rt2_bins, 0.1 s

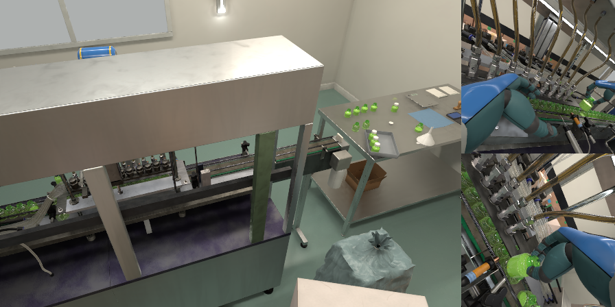R 607 -313 1115, 18 -28 -94, 96 27 10, 20, tips 15 27 124, 22 62 126, 4 62 125. L 505 6 1104, 11 -93 -35, -99 -12 0, 76, tips 15 -1 125, 21 -92 126, 4 -92 125. Base. Camera 2046 168 2236, -73 25 -63, 32 95 0

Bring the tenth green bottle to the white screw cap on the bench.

0 121 145 130 128 129 138 241 128 128 128 128 128 128 128 128 128 128 128 128 128 128 128 52 128 128 128 128 128 128 128 128 128 128 128 128
